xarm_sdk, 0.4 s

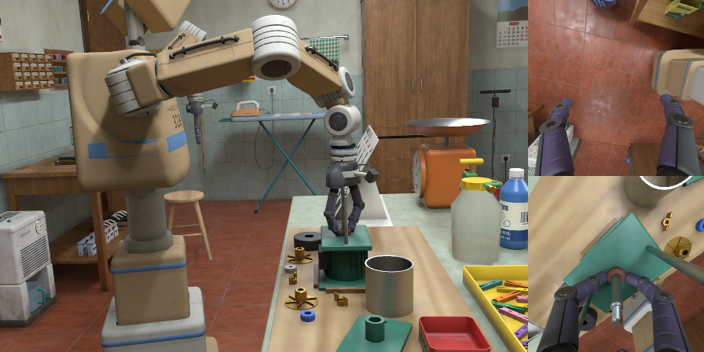R 446 -287 130, 0 0 -100, -86 -50 0, 23, tips 0 -20 146, 0 20 147. L 166 714 231, 0 0 -100, 0 -100 0, 126, tips 0 75 146, 0 -74 147. Base. Camera 117 -1365 470, 14 97 -19, 99 -15 -5
right.set_servo_cartesian([446.3, -287.0, 130.1, 179.8, -0.1, -59.7])
right.set_gripper_position(158)
right.move_thumb(0.0, -19.8, 146.4)
right.move_index(0.0, 20.2, 146.9)
left.set_servo_cartesian([166.1, 714.0, 231.3, 179.9, 0.1, 0.0])
left.set_gripper_position(850)
left.move_thumb(0.0, 74.6, 146.0)
left.move_index(0.0, -74.1, 146.5)
base.move(0.0, 0.0, 0.0)

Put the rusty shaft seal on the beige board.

right.set_servo_cartesian([447.0, -286.9, 143.9, 179.9, -0.1, -59.7])
right.set_gripper_position(52)
right.move_thumb(0.0, -10.9, 142.7)
right.move_index(0.0, 5.7, 141.5)
left.set_servo_cartesian([166.4, 713.8, 231.5, 179.9, 0.1, 0.0])
base.move(0.0, -0.1, 0.0)
